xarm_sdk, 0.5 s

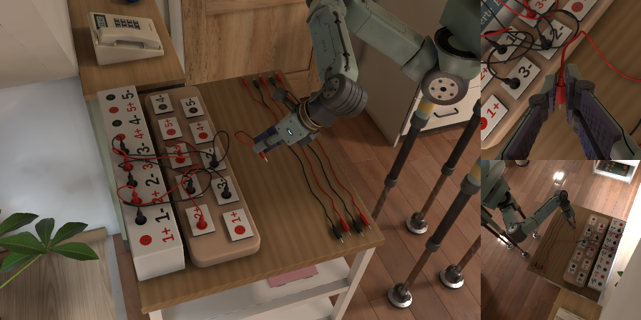R 741 58 128, 50 -36 -79, -75 -63 -19, 10. Base. Camera 1041 749 920, -23 -62 -75, -95 30 4
arm.set_servo_cartesian([740.6, 57.7, 127.7, -166.4, -35.7, -57.9])
arm.set_gripper_position(67)
base.move(0.0, 0.0, 0.0)

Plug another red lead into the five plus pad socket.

arm.set_servo_cartesian([816.7, -47.7, 150.6, -160.2, -62.2, -42.9])
arm.set_gripper_position(0)
